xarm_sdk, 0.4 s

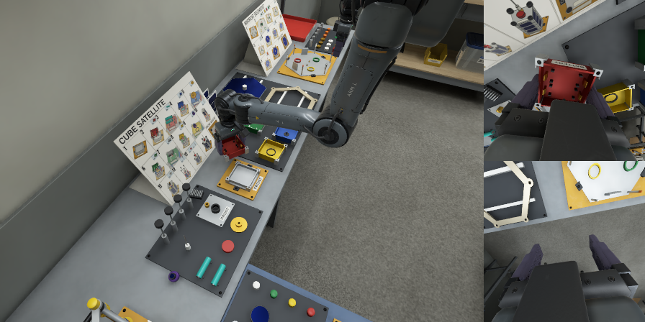R 170 -441 215, 0 0 -100, 0 -100 0, 94. L 404 198 67, -4 1 -100, -59 -81 2, 87. Base. Camera 47 858 862, 28 -59 -76, -90 -43 0
right.set_servo_cartesian([170.4, -440.5, 215.3, -179.9, 0.0, 0.1])
right.set_gripper_position(850)
left.set_servo_cartesian([404.0, 197.9, 66.9, 179.0, 2.1, -36.1])
left.set_gripper_position(791)
base.move(0.0, 0.0, 0.0)

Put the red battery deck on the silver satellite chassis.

right.set_servo_cartesian([170.3, -440.3, 215.2, -179.9, -0.1, 0.1])
left.set_servo_cartesian([380.5, 218.0, 79.1, 178.4, 1.4, -75.0])
left.set_gripper_position(701)
